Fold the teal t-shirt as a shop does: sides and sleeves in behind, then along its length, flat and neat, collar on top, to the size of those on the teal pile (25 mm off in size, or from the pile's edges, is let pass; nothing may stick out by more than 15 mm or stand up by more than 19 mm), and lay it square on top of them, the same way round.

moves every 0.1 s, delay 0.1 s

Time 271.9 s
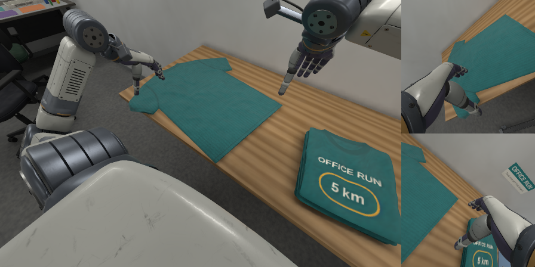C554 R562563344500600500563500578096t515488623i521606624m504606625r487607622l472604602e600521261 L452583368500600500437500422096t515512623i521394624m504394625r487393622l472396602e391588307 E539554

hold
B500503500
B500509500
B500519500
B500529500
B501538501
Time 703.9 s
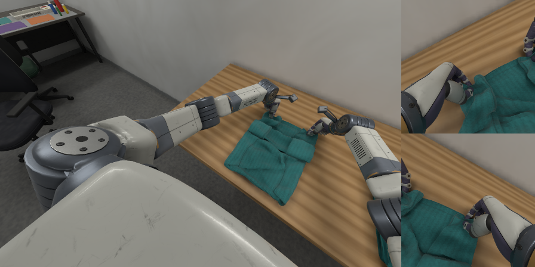C554 R629646359476597511561506579000t515539622i517553622m507544566r490540559l479540553e601583256 L592647386517596479439494421000t516461621i517445622m507456569r490460561l479461555e498589336 E539554

R497500497504500498500t504529486i506473485m500500497 L497500497504500497500t504472486i506528485m500500497r500499497l500499498
R498500498504500497500t504531484i506471483l500501499 L498500497504500496500t504471485i506529484m500500497r500499497l501499498
R498500498504500497500i506471483m500501498r499501499l500501499 L498501498504500496500t504470485m500500497l500499498
R498500498505500497500t504532484 L498501498504500496500i506530483r500499498
R499500498505500497500i506470482r499501499l500501499 L498501498504500497500m500499498l500499499
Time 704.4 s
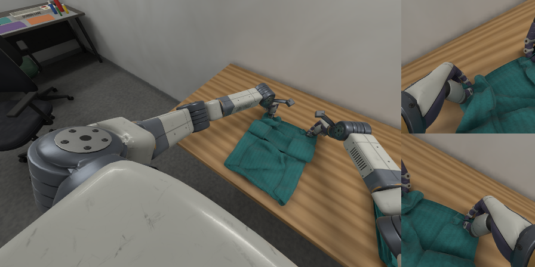C554 R628646358481597518562497579000t515539622i517553623m507545563r490542556l478541551e605587250 L592646385523596486439503421000t516460622i516445623m507456564r490459557l478459552e491594336 E539554

R499501498504500497500r500502499e506503490 L499501498504500497500t504469484r500499499l500499499
R499500499503500498500t504533483i506469482 L500501499503500498500i506531482r500499499
hold
Ri507468481 Lt504469483r499498499
R501500501t505534482 L500500500i506532481
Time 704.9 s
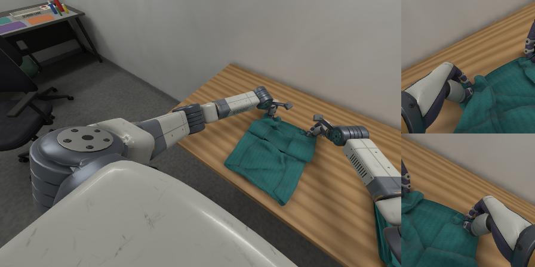C554 R628646357484596523561492578000t515539623i517553624m507545563r490543556l478542551e606588247 L591646385525596490439508421000t516460622i517445624m507455563r490458556l478458551e488596336 E539554

R501496501500500499500i507468480 L501497501
R501492502501500499500 L501493501501501499500t504468483
R501489502502500499500t505535481 L502489502502501499500t503474488i505526487m500499499
R502489501502500499500 L501488502502500498500t502482493i503519492m500499498r500499499l500499499
R502488501501500498500 L502488502502500498500t501487496i502515495
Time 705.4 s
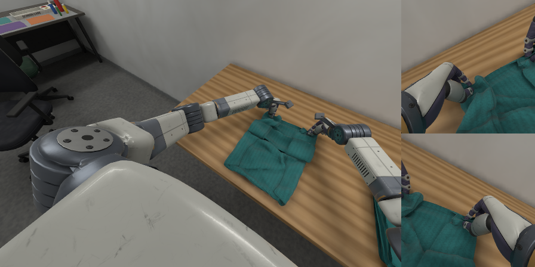C554 R628642358486596524561489578000t515538623i517552624m507545563r490543556l478542551e607587246 L592643385527596492439510422000t516460623i516445624m507455562r490457556l478458551e488595337 E539554

R502489501501500498500 L501489501t502486495
R500489502502500499500 L502489502502500499500i503515494m500500501
R501490502 L501489502t502484494i503516493r500501501l501501501
L501493501
R500497501 Lt501484494
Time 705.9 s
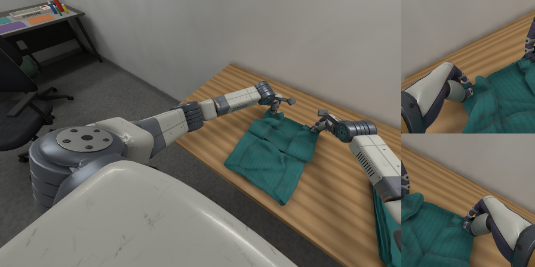C554 R629637359487596526561487578000t515538623i517552624m507545563r490543556l478542551e609586245 L592637386528596494439513422000t516461623i517445625m507454562r490457556l478458551e487594338 E539554

L500500500
hold
Li503515494
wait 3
R501496501501500499500 L501496502501500499500i501516493
R502492503502500498500 L502492504e500495503
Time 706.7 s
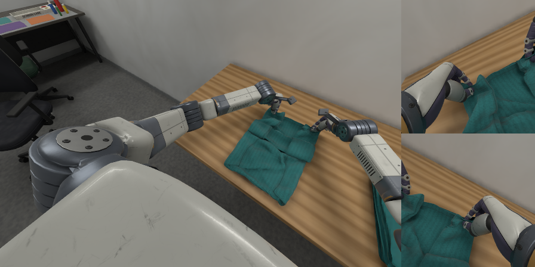C554 R629637359487596526561487578000t515538623i517552624m507545563r490543556l478542551e609586245 L592637386528596494439513422000t516461624i518445625m507454562r490457556l478458551e487594338 E539554

R503488504502500498500 L503488506502500498500e500493504
R503486505502500499500 L503486506502500498500
R502484506502500498500 L503485506502500498500
R502483506502500498500 L503483507502500498500
R503481506502500498500 L503481507503500499500
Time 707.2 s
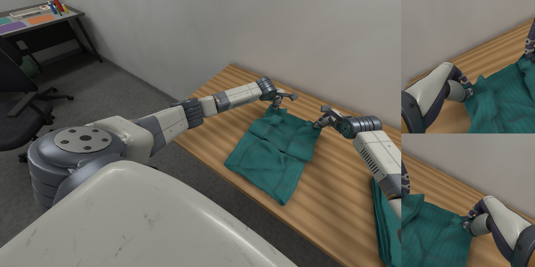C554 R630631361491595530561482578000t515539623i517552624m507545563r490543556l478542551e609583246 L594631389531595497439518422000t515461624i516445625m507454562r490457556l478458551e487591340 E539554

R503479506502500499500 L503479507503500499500
R503478506502500499500 L503478506502500498500
R502477506502500499500 L503478506501500498500
R502476506502500498500 L503476506501500499500
R502475506e504486503 L503475506502500499500
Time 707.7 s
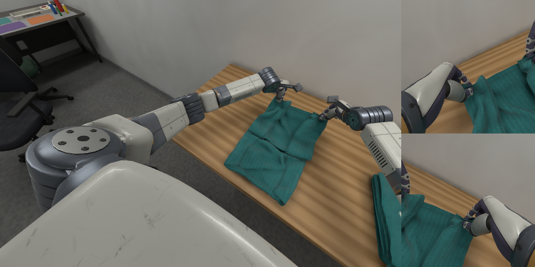C554 R632620364493594533560478577000t515539623i517552624m507545563r490543556l478542551e610580247 L596621392534594501440522423000t515461623i516445625m507454562r490457556l478458551e488587342 E539554

R503475506502500499500 L503475505502500499500
R503475505 L502474505
R503474505501500499500 L502473505501500499500
R502473505501500499500 L503473505501500499500
R502474505501500499500 L502474505501500499500
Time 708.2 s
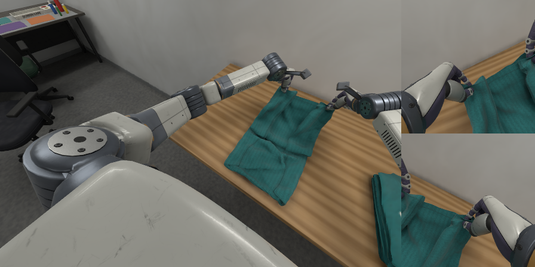C554 R633607367494593535560475576000t515539623i517552624m507545563r490543556l478542551e612573249 L597607395535594503440525424000t515461623i516445625m507454562r490457556l478458551e490582344 E539554

R502475505 L502475505e503485505
R502475505 L502475505
R502476505501500500500 L502476505501500499500
R502476504501500499500 L502477504
R502478503 L501478504
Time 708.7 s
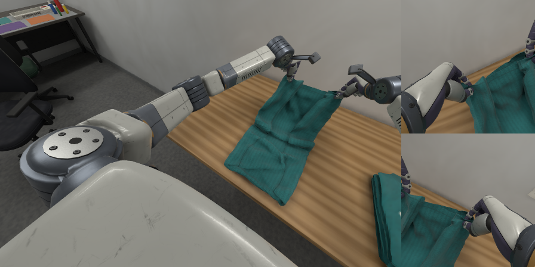C554 R634595370495593536559474576000t515539623i517552624m507545563r490543556l478542551e611567252 L598595398536593504441527424000t515461623i516445625m507454562r490457556l478458551e491575345 E539554

R501479503 L501479503
R501481504 L501480503
R501482504 L501482503
R501484503 L501483503
R501485502 L501485503
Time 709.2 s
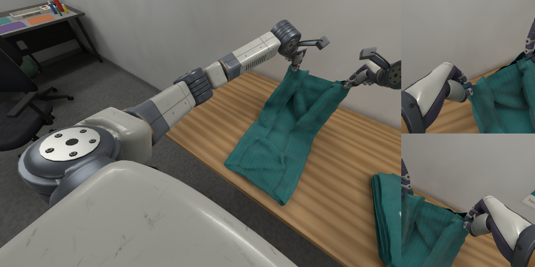C554 R635585371496593536559473576000t515539623i517552624m507545563r490543556l478542551e611562255 L599585399536593504441527424000t515461623i516445625m507454562r490457556l478458551e494570346 E539554

R500487502 L501488502
R500493501 L501492501
hold
L500500500
hold
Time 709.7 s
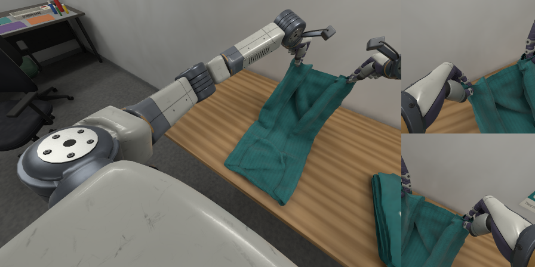C554 R635581372496593536559473576000t515539623i517552624m507545563r490543556l478542551e610560255 L599581400537593504441527424000t515461623i516445625m507454562r490457556l478458551e495568346 E539554

hold
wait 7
R499495497 L498495497
R497489495e505495494 L496489495
R494483492e508491492 L494484493
R493481491499500501500e506492493 L493481491499500501500
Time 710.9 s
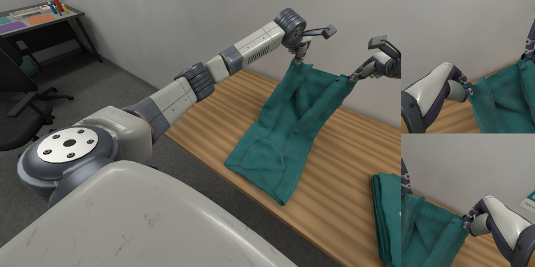C554 R634579371496593536559473576000t515539623i517552624m507545563r490543556l478542551e611560254 L598579399536593504441527424000t515461623i516445625m507454562r490457556l478458551e494568347 E539554

R492480490e506491494 L492479490
R491478489499500501500e506492494 L491477489499500501500
R490477487499500501500e507491492 L490477487498500501500
R489477486498500502500 L489477486
R489475485498500502500 L488476485498500502500
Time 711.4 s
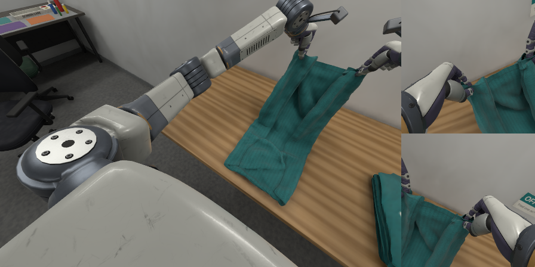C554 R630568365494594535560475576000t515539623i517552624m507545563r490543556l478542551e615555250 L594568393535594503440524424000t515461623i516445625m507454562r490457556l478458551e490564349 E539554

R488476485498500501500 L488476485
R487477485498499501500 L488476484498500501500e492489505
R488478484498500502500 L488478484498500501500
R488478484498500502500 L488479485498500502500
R488480485 L489480485498500502500
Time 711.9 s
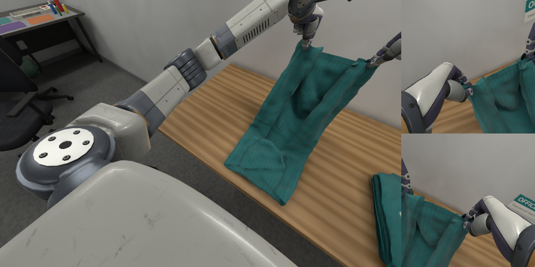C554 R624556357492594532560479577000t515539623i517552624m507545563r490543556l478542551e618550247 L587556385533594500440521423000t515461624i516445625m507454562r490457556l478458551e487559351 E539554

R489482486498500501500 L489482486
R490485487498500501500 L490484487498500501500
R491487489 L491487489
R493490491499499501500 L492490491499501501500
R496494494 L495494494
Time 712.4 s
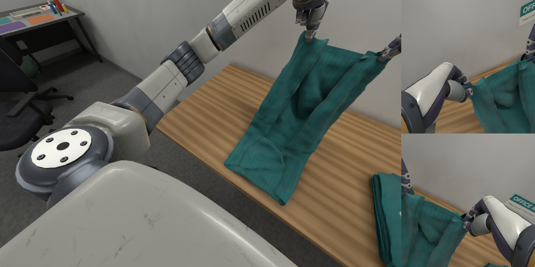C554 R619548351491595530561482577000t515539623i517552624m507545563r490543556l478542551e619547244 L582548379531595498440518422000t515461624i516445625m507454562r490457556l478458551e485557352 E539554

hold
hold
hold
hold
hold
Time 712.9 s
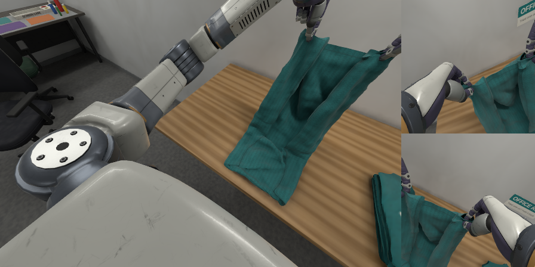C554 R618547350490595529560483578000t515539623i517552624m507545563r490543556l478542551e619547244 L581547378531595497439518423000t515461624i516445625m507454562r490457556l478458551e485556352 E539554

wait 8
R502501503 L502502503
R504503506501501499500 L505504506501500499500
R506506508502501499500 L507506508
R507508509502500499500 L508507509502500499500
R508508510502500498500 L508508510502499498500
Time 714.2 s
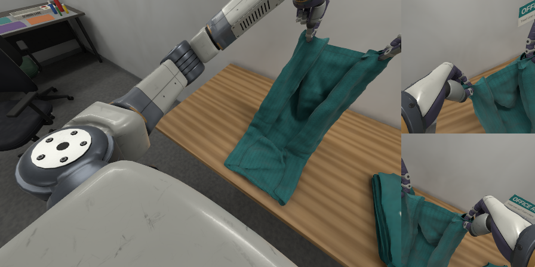C554 R620549352491595531561481577000t515539623i517552624m507545563r490543556l478542551e619548245 L583549380532595498439519423000t515461624i516445625m507454562r490457556l478458551e486557352 E539554

R508509511502500498500 L508510511503499498500
R508510512503500498500 L508511512503500498500
R509512512503500498500e499504502 L509512512503500498500
R510513512503500498500 L509512512502500498500
R510514511502500498500 L510513511502500498500
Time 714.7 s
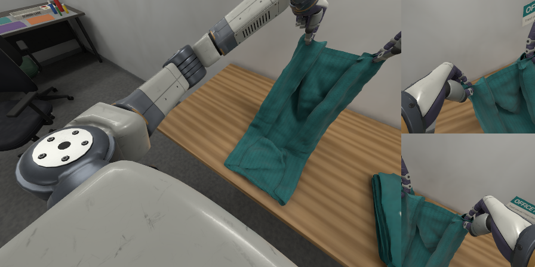C554 R624554358494594534560476577000t515539623i517552624m507545563r490543556l478542551e617550247 L588554386535594503440524424000t515461624i516445625m507454562r490457556l478458551e488560351 E539554

R509514511502500498500 L509514512502500498500
R509515512502500498500 L509515511503500498500
R508516512503500498500 L508516511
R508517511 L508517511502500498500
R508517509502500499500 L508517511502500498500
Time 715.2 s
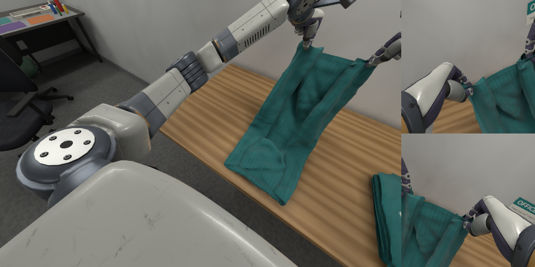C554 R629562364497593538559471576000t515539623i517552624m507545563r490543556l478542551e616554249 L592562392537593506441528424000t515461623i516445625m507454562r490457556l478458551e489564350 E539554

R508518509502500499500 L507517510
R507517509502500498500 L507517508502500499500
R506517508 L507518508
R506517507502500499500 L506517507502500499500
R506516507 L505516507
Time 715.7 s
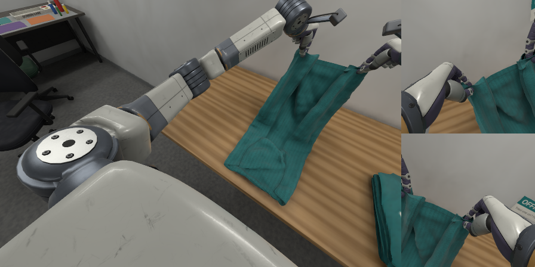C554 R632570368498592540558468575000t515539623i517552624m507545563r490543556l478542551e614558251 L596571397539592508441532425000t515461623i516445625m507454562r490457556l478458551e491567348 E539554

R505515506501501499500 L504515506501500499500
R503514505501501499500 L504514505501500499500
R502512504501500499500 L503512504
R502510503 L502510503
R502506502 L501506502
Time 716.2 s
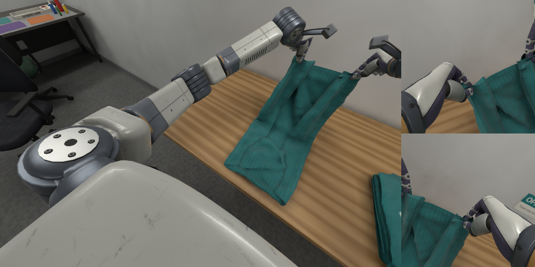C554 R634577371500591542558466574000t515539623i517552624m507545563r490543556l478542551e613561252 L598577399540591510442534426000t515461623i516445625m507454562r490457556l478458551e492570347 E539554

hold
hold
hold
hold
hold
hold
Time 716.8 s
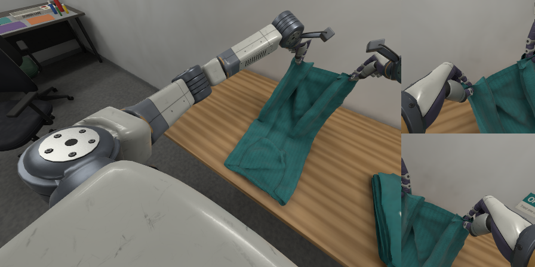C554 R635578372500591542558466574000t515539623i517552624m507545563r490543556l478542551e612562252 L598579400540591510442534426000t515461623i516445625m507454562r490457556l478458551e492570347 E539554

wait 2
L500500499
R498498497 L498498497
R495497494499500501500 L495497494499500500500e493500503
R493496491 L493495492499500501500e492498504
R492495491498500501500 L493495491498500501500
R492495490498500501500 L492495490498500501500
